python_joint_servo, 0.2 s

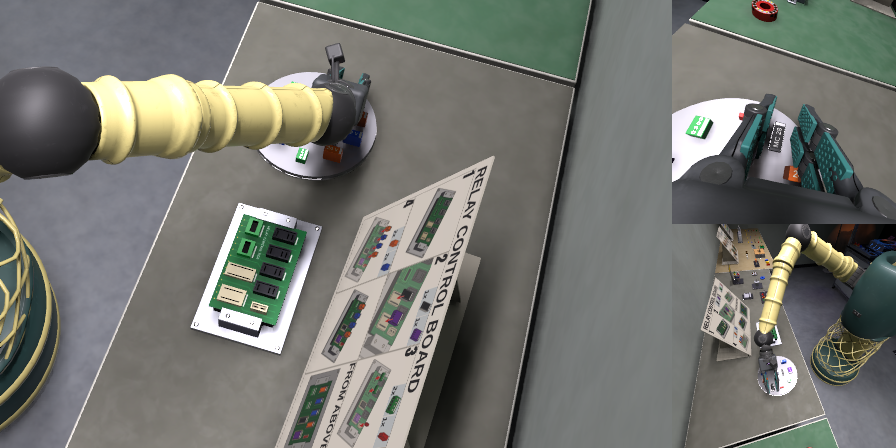R joints 122 8 32 86 34 -25 82, 871 131 42, 19 73 -65, 97 -26 0, 30. Torso joints 531. Camera 765 -838 1296, 6 49 -87, 100 2 8
arm.servo_j([2.133, 0.148, 0.564, 1.507, 0.592, -0.436, 1.433])
arm.gripper.move(0.030)
torso.move(0.531)

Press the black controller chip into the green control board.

arm.servo_j([2.129, 0.149, 0.566, 1.508, 0.594, -0.428, 1.432])
arm.gripper.move(0.022)
